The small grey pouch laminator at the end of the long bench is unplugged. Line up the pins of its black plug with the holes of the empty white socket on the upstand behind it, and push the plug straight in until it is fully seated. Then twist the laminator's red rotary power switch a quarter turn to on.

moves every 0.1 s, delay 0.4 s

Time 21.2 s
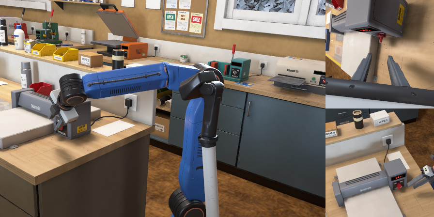C518 R391620556456569558557571459044

hold
hold
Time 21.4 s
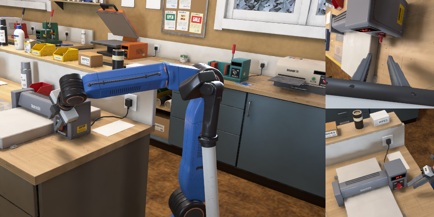C518 R391620556456569558557571459044

hold
hold
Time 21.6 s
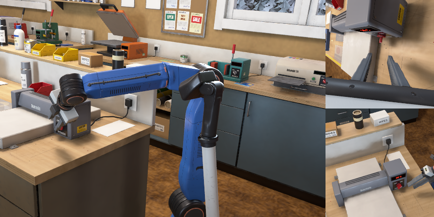C518 R391620556456569558557571459044

hold
hold
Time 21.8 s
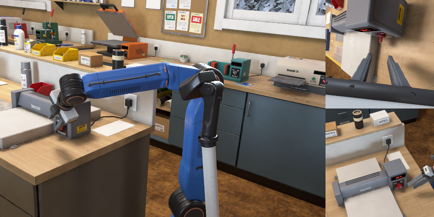C518 R391620556456569558557571459044

hold
hold
hold
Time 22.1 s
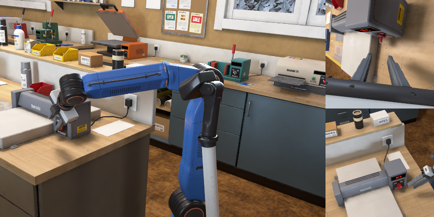C518 R391620556456569558557571459044

done
